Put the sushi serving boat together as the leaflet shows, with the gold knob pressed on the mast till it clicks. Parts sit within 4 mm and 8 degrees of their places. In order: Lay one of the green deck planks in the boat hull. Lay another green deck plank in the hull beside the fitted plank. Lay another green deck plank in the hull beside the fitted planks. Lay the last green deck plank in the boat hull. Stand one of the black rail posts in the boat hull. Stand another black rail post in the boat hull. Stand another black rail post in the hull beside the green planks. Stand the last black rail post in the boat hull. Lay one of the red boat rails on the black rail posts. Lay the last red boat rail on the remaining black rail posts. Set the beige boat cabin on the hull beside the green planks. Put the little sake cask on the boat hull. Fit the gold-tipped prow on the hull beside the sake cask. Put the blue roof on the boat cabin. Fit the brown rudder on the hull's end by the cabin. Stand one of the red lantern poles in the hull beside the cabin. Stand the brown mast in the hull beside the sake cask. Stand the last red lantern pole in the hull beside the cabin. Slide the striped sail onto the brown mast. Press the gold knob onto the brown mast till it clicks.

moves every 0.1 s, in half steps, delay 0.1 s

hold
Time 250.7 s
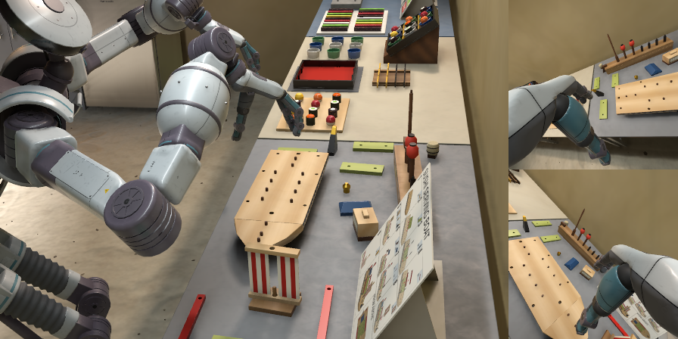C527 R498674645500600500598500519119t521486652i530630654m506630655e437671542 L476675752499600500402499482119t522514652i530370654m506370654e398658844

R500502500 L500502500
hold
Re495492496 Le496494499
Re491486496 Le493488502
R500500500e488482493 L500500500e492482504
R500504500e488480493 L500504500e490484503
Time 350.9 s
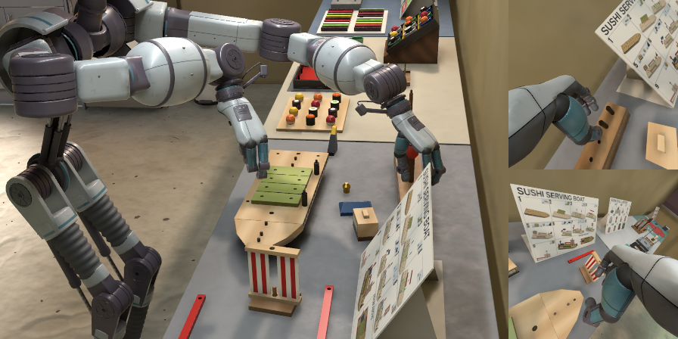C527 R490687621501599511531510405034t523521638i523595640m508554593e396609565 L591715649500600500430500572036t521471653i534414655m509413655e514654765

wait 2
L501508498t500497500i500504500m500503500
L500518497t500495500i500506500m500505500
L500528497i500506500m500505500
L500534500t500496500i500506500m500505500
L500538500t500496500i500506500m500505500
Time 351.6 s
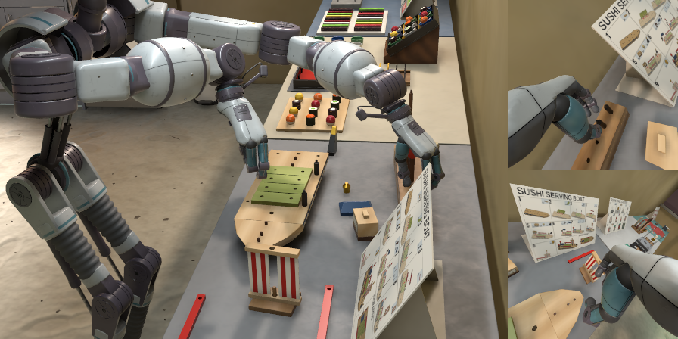C527 R490687621501599511531510405034t523521638i523595640m508554593e396609565 L591719648500600500430500572026t522466653i534420655m509419655e513656764

L500538500i500506500m500505500
L500530500t500496500i500506500m500505500
L500524500t500496500i500506500m500505500e500504497
L500512500t500496500i500506500m500505500
Lt499496500i500507500m500505500
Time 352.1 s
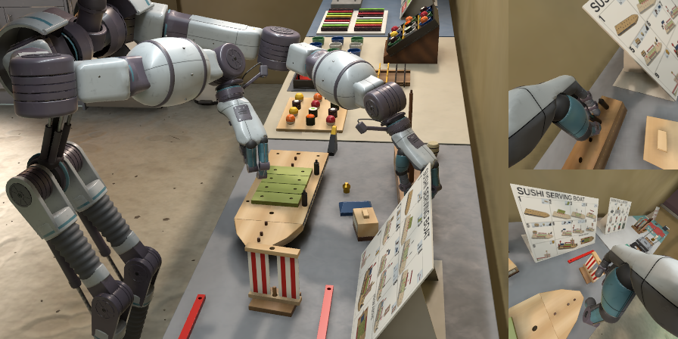C527 R490687621501599511531510405034t523521638i523595640m508554593e396609565 L591727649500600500430500572012t522460653i534429655m509427655e512660763

Lt499496500m500505500
Lt500495500m500506500
Lt500497499i499503499m500502499
Lt501492497i498505498m500503497
Lt501489497i498506498m500504497
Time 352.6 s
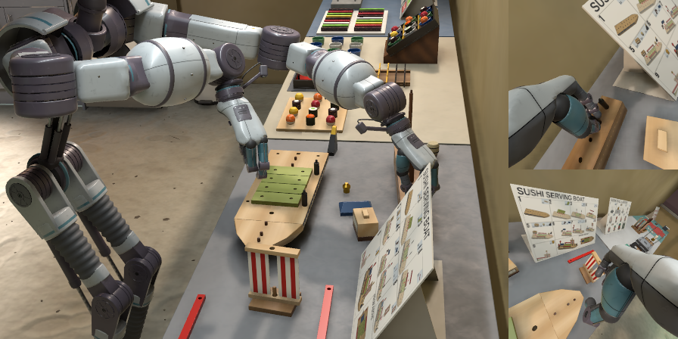C527 R490687621501599511531510405034t523521638i523595640m508554593e396609565 L591727649500600500430500572005t521458654i534435655m509431655e512659763

hold
Lt501490497i499506498m500505498
hold
Lt501490497
hold
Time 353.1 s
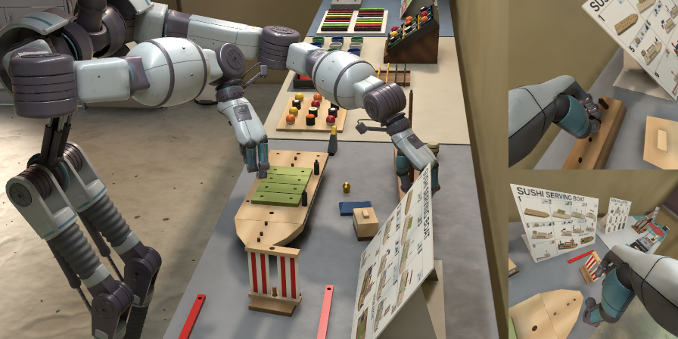C527 R490687621501599511531510405034t523521638i523595640m508554593e396609565 L591727649500600500430500572003t521457653i534436655m509431655e512659763

Lt501489497m499506497
hold
L500498500i498506498
L500486500t501489497m499507497
L499468502
